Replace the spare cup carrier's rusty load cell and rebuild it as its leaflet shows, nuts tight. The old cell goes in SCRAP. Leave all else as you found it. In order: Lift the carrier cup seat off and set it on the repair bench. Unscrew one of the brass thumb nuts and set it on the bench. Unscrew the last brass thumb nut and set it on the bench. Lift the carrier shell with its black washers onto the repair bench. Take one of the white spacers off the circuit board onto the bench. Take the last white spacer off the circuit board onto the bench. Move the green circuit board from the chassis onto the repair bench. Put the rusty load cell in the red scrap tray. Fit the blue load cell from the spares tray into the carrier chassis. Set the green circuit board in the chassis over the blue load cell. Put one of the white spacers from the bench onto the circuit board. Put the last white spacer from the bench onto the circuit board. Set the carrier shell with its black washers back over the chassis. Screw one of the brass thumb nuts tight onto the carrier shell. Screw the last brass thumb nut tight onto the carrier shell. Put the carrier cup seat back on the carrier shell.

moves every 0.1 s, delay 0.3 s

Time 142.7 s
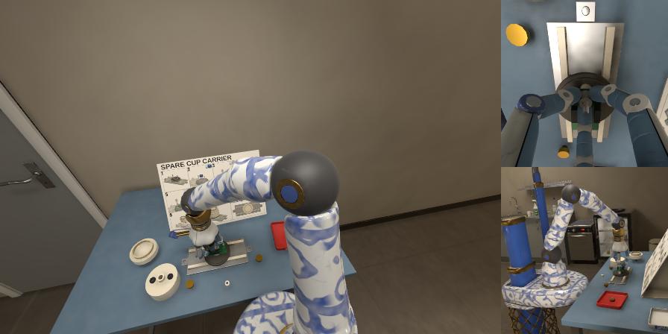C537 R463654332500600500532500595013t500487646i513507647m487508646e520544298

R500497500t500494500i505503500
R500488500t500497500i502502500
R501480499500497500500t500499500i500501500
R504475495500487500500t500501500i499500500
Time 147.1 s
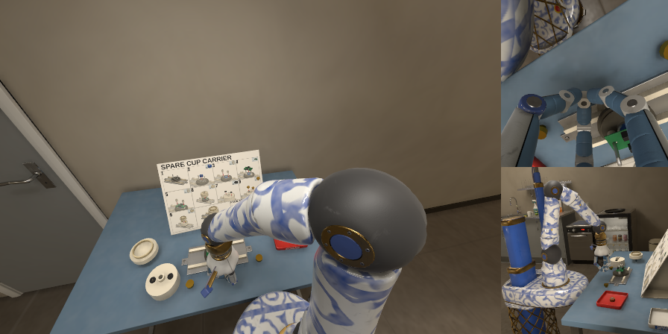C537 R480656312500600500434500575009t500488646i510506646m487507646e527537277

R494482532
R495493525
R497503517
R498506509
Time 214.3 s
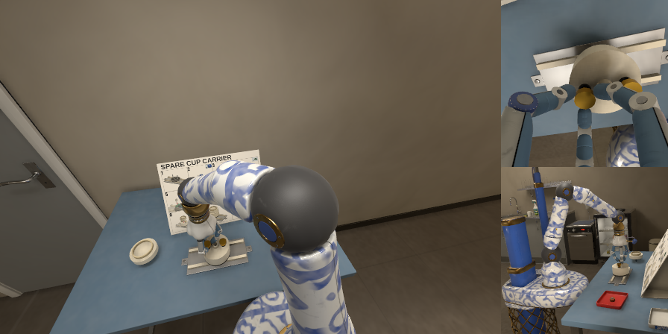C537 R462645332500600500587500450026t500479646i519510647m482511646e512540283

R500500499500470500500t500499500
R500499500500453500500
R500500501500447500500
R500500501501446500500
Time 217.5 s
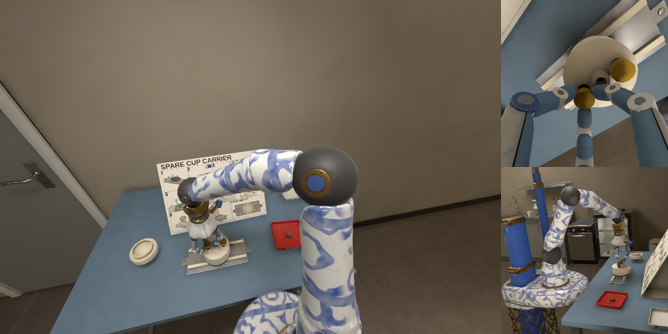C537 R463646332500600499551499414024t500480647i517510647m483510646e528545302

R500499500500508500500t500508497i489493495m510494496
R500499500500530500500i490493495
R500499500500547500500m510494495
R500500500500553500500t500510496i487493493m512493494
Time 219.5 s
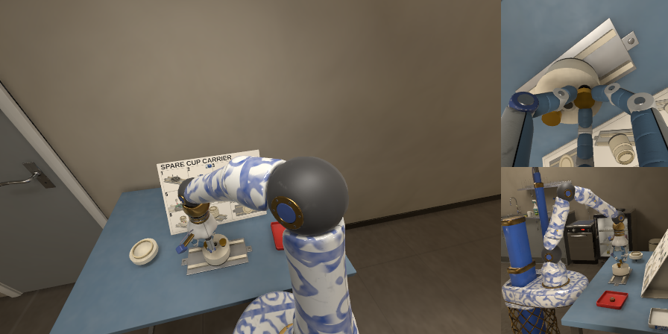C537 R463646332500600500451500587020t500482645i516509646m485510645e517541288

R500499499500553500500
R500499500500554500500
R500499500500554500500
R500499499500554501500
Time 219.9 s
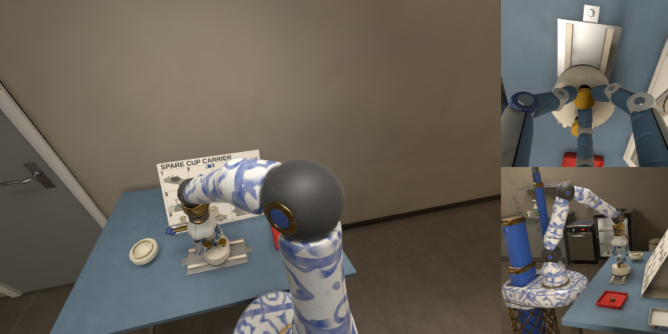C537 R463646332500600500531500595020t500482645i515509646m485510645e515541287

R500499499500554501500
R500499500500553500500
R500499500500553500500t500508497i490495495m509493495
R500499500500553500500t500501499i498499499m502499499
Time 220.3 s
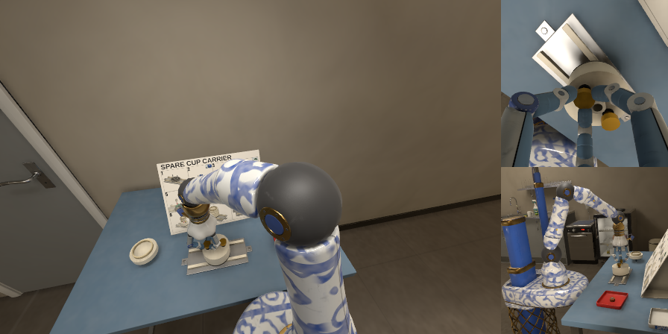C537 R463646332500600500592500540020t500482645i516509646m485509645e514540285

R500499500500545500500t500499500i501500500m499500500
R500500500500524500500t500499500i501501500m499501500
R500500500t500498500i501501500m498500500
Rt500498500i502502500m498501500
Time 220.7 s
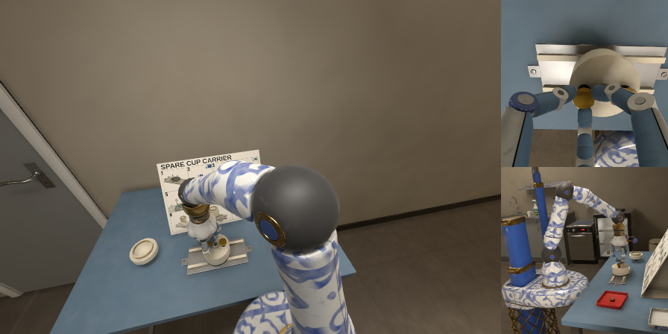C537 R463646332500600500592500462022t500481646i516509646m484510645e513540284

Rt500497500i502502500m497501500
Rt500498500i502502500m498501500
R500500500500492500500t500498500i502501500m498501500
R500500500500470500500i502501500m498501500
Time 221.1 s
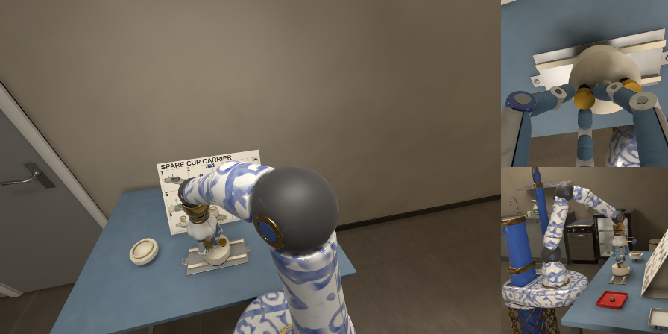C537 R463646332500600500587500450027t500478646i518510646m482511646e512540283

R500499500500453500500t500498501m498501501
R500499500500447500500i502501501
R500500500500446500500
R500500500500446500500m499500500
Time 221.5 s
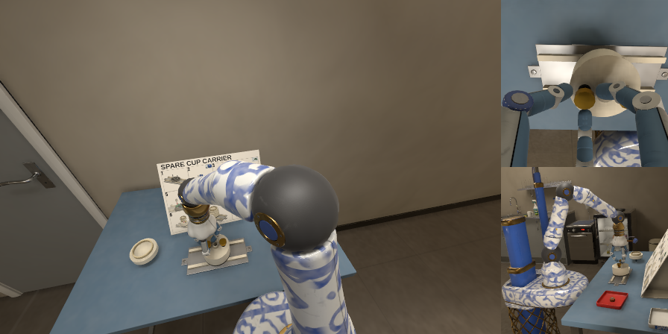C537 R463646332500600500598500479032t500476646i521512646m480512646e513540284

R500500500500447500500
R501500500500446500500
R500499500500446500500
R500499500500446500500
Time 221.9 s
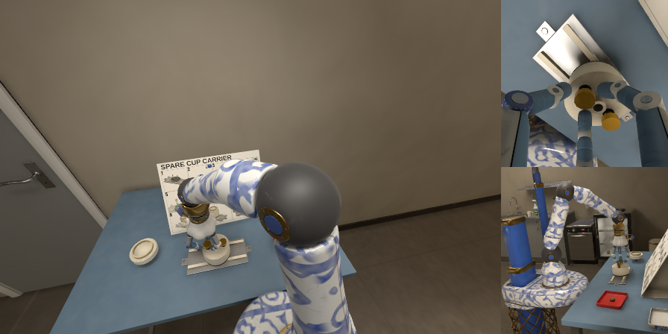C537 R462646332500600500581500558035t500475647i522513647m478513646e514540285

R500500500500446500500
R500500500500446500500
R500500500500447500500
R500500500500447500500e507501507
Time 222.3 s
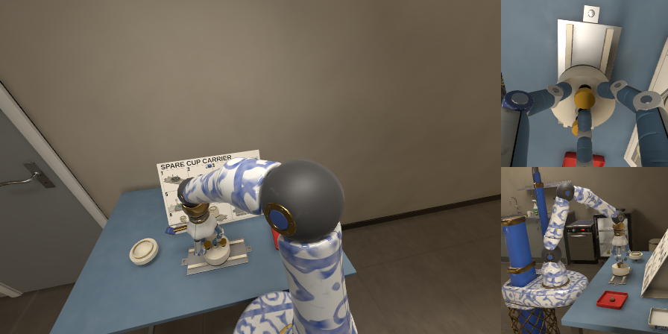C537 R463646332500600500511500599035t500475647i522513647m478513646e515541287

R500500500500446500500
R501500500500447500500
R500500499500446500500
R500499500500446500500
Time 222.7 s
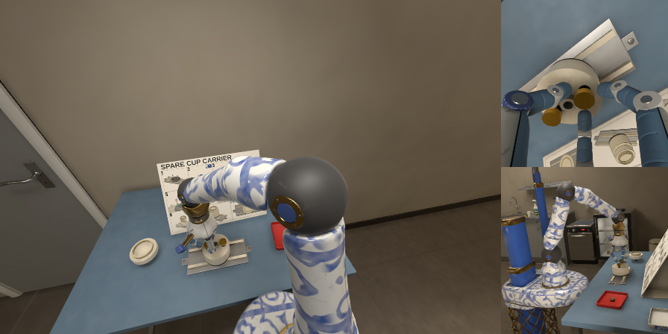C537 R463646332500600500434500576035t500475647i522513647m478513646e517541289

R500499500500447500500
R500500500500447500500
R500500500500446500500
R500500500500446500500
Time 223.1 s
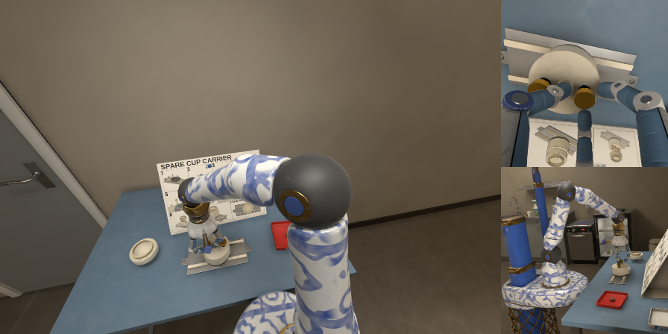C537 R463645332500600500400500503035t500475647i522513647m478513646e520541291

R500500500500446500500
R500500500500447500500
R500500500501446500500
R500499500501447500500
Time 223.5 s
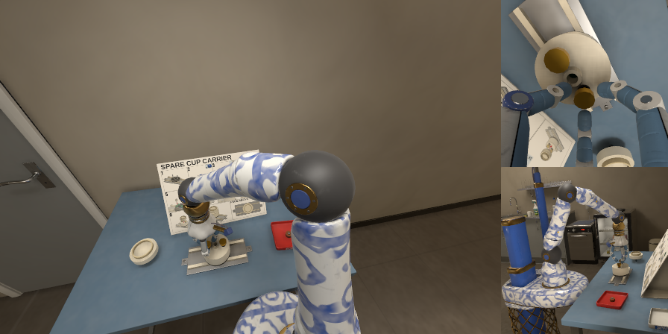C537 R463646332500600499424499435035t500475647i522513647m478513646e522542294

R500499500500447500500t500505500i496497500m503498500
R500500500500447500500t500511500i491495500m508495500e511506515
R501500500500455500500t500502499i497498499m502499499
R501500500500476500500t500507497i491495496m509495497
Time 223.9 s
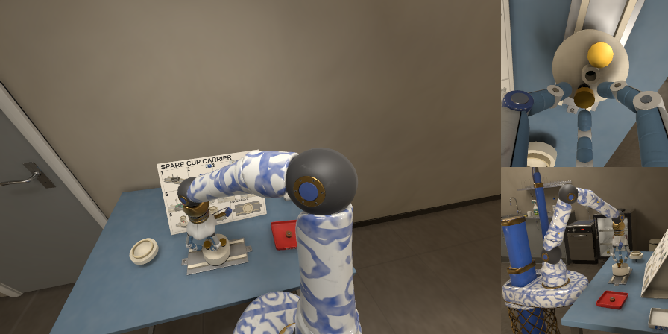C537 R463645332500600500507500400035t500475647i522513647m478513646e525543297

R500500499500493500500t500511494i486492492m514492493
Rt500514494i483490491m517490492
Rt500510496i488493494m511494495
R500499500500509500500
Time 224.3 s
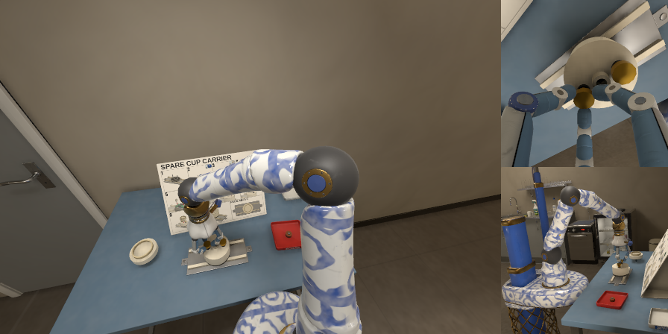C537 R463646332500600500556500417022t500481646i516509646m483510646e529545302

R500500500500530500500
R500500500500548500500
R500499500500554500500t500511495i486493493m512492493
R500500500500554500500t500512494i484492491m514491491
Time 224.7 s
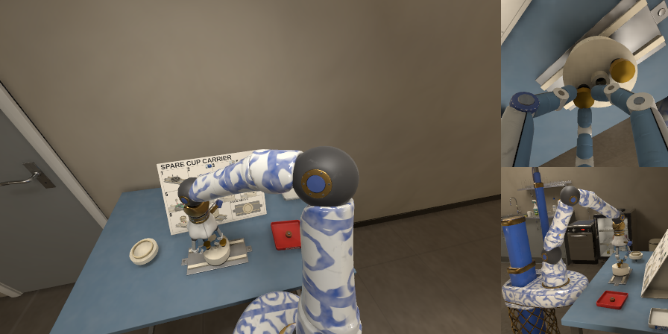C537 R463646332500600500546500411020t500482646i516508646m484510646e528545302

R500500500500554500500t500514493i483491490m516490490
R500499500500553500500
R500499500500554500500
R500499500500553500500m515489491
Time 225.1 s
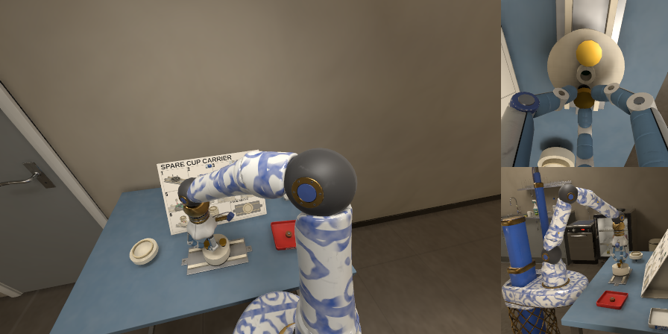C537 R463646332500600500466500406020t500482646i516508646m485509645e524543297

R500499500500554500500
R500499500500554500500
R500499500500554500500
R500499500500554500500
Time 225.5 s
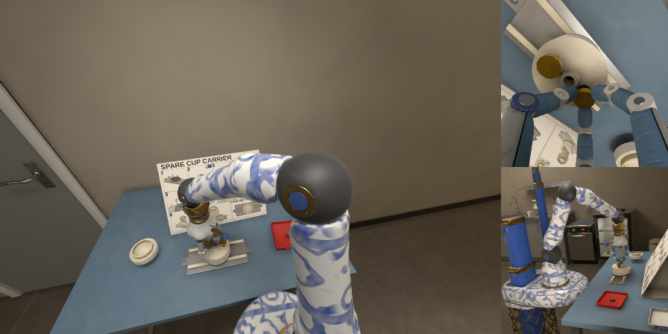C537 R463646332500600500408500461020t500482646i515508646m485509645e521542293

R500499500500554500500
R500499500500553501500
R501499500500553501500
R501499500500554500500
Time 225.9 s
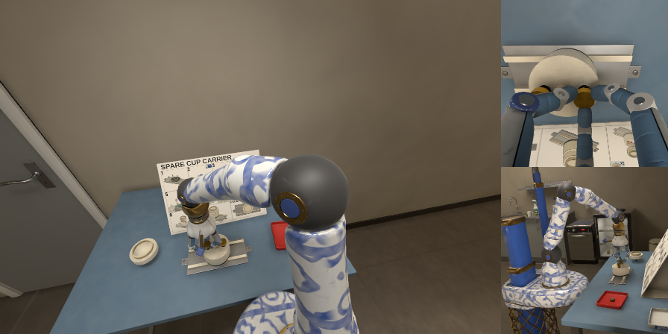C537 R463646332500600500406500533020t500482646i515508646m485509645e519541290

R500499500500554500500
R500499499500554500500
R500499499500554500500
R500499499500553500500
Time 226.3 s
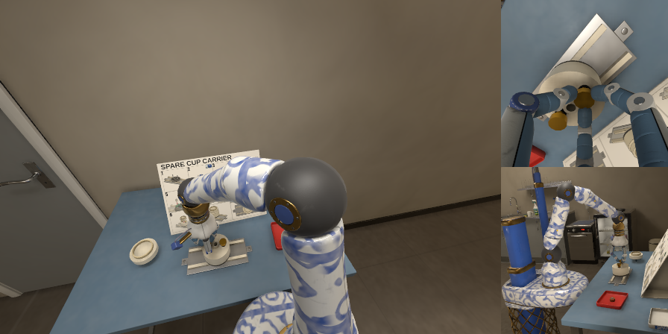C537 R463646332500600500470500595020t500482646i515508646m485509645e517541288

R500499499500554500500
R500499500500554500500t500513494i482492490
R500499499500554500500
R500499499500553500500
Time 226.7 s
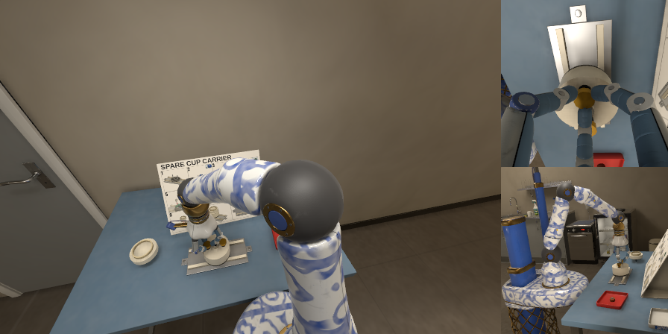C537 R462646332500600500550500586020t500482646i515509646m485509645e515541286

R500499499500554500500
R500499499500554500500t500508497i489494495m509493495
R500499499500554500500t500501499i498499499m502499499
R500499499500545500500t500499500i501500500m499500500
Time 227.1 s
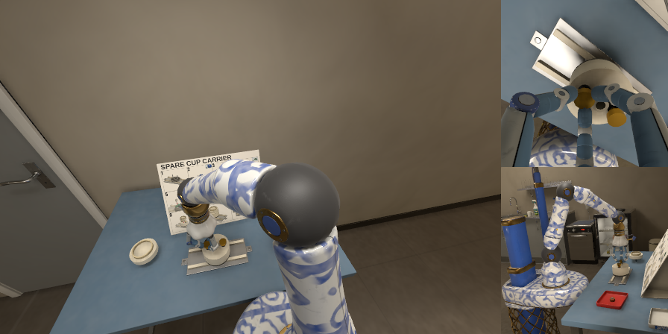C537 R462646332500600500595500531020t500482646i515509646m485509645e513540285

R500500500500524500500t500499500i501501500m499501500
R500500500t500499500i501501500m498500500
Rt500498500i501502500m497501500
Rt500497500i502502500m497501500
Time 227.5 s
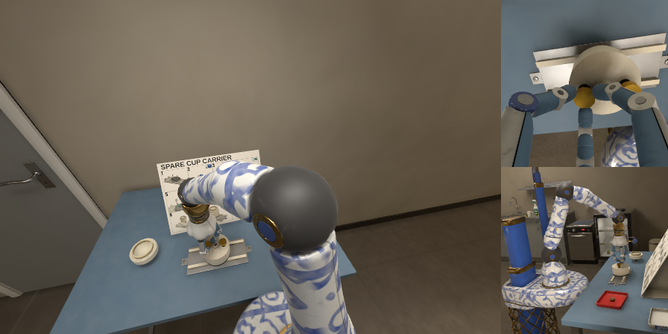C537 R463646332500600500588500452023t500480646i518509646m484511646e512540283

Rm498501500
R500500500500492500500t500498500i502501500m498501500
R500500500500471500500t500498500i502501500m498501501
R500499500500453500500t500498500i502501500
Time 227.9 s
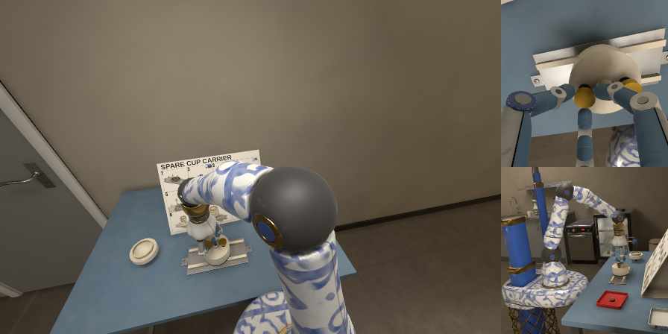C537 R462646332500600500587500450028t500478646i519511646m481512646e512540283

R501499500500446500500
R501500500501446500500m499500500
R500500500500446500500
R500500500500447500500
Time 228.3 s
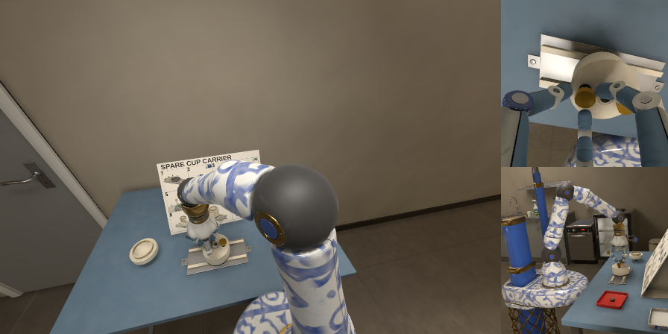C537 R462646332500600499600500499033t500475646i521512646m479513646e513540284

R500500500500446500500
R500499500500446500500
R500499500500446500500
R500500500500447500500
